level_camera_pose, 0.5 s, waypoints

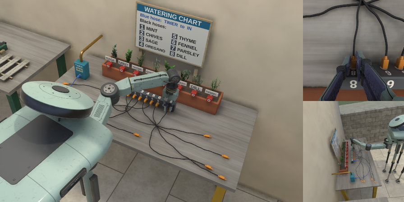R 185 1269 1331, 0 100 1, -91 -1 42, 13. Base. Camera 1320, 4 67 74, 100 -6 0
R546817583500600501409499542013 B500500500

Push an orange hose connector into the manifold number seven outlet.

R546817582500600501409499542026
